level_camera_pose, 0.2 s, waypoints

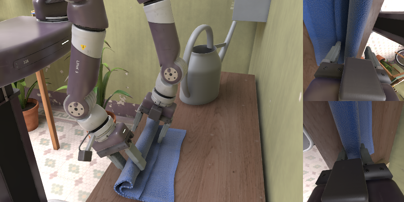R -50 486 527, 54 84 -7, 81 -54 -22, 42. L -13 477 669, -33 94 5, -91 -33 25, 76. Base. Camera 518, 0 48 88, 100 1 0
R488622382554584493581446478042 L497619417467594505409467525076 B500500500

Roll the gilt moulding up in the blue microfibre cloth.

R487621381525597501594476474018 L497620417495600502404495526076
